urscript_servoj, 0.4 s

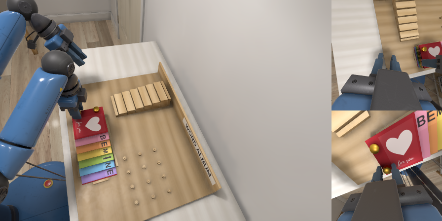R joints -53 20 90 0 -110 69, 365 159 71, 0 0 -100, -28 -96 0, 28. L joints 38 -8 131 30 -102 -47, 414 342 144, 54 -20 -82, -34 -94 0, 24. Torso joints 683. Base. Camera 444 -284 692, 30 49 -82, 93 -34 14
servoj([-0.9215, 0.3530, 1.5719, -0.0005, -1.9250, 1.2064]) # right
rq_move(179) # right
servoj([0.6697, -0.1334, 2.2905, 0.5188, -1.7782, -0.8124]) # left
rq_move(190) # left
set_torso([0.683])
set_base([0.000, 0.000, 0.0000])

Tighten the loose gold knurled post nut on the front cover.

servoj([-0.9220, 0.3527, 1.5730, 0.0001, -1.9251, 0.2470]) # right
